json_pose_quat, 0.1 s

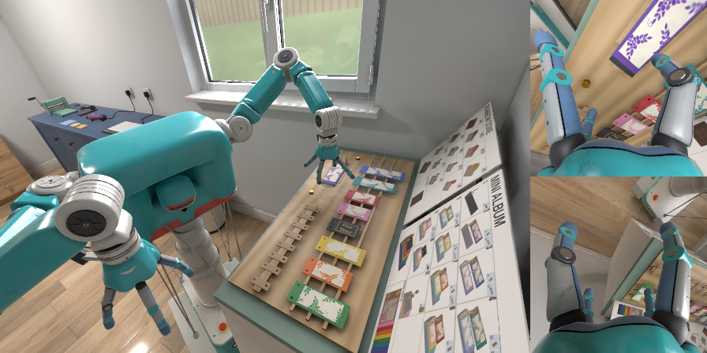R 456 -163 208, -1 -1 -100, 0 100 -1, 126, tips 0 -73 123, 72 0 123, 0 72 123, -72 0 123. L 292 491 77, -1 0 -100, -26 97 1, 110, tips 0 62 123, 91 0 113, 0 -61 123, -96 0 109. Base. Camera 814 -109 611, -70 44 -56, 60 79 -13
{"right": {"position": [0.456, -0.163, 0.208], "rotation": [0.003, 0.000, -1.000, 0.005], "gripper": 0.126, "thumb": [0.000, -0.073, 0.123], "index": [0.072, 0.000, 0.123], "middle": [0.000, 0.072, 0.123], "ring": [-0.072, 0.000, 0.123]}, "left": {"position": [0.292, 0.491, 0.077], "rotation": [0.004, 0.131, -0.991, -0.003], "gripper": 0.110, "thumb": [0.000, 0.062, 0.123], "index": [0.091, 0.000, 0.113], "middle": [0.000, -0.061, 0.123], "ring": [-0.096, 0.000, 0.109]}, "base": [0.000, 0.000, 0.000]}

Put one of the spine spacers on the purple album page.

{"left": {"position": [0.305, 0.456, 0.070], "rotation": [0.005, 0.338, -0.941, -0.002], "index": [0.093, 0.000, 0.111], "middle": [0.000, -0.062, 0.124]}}
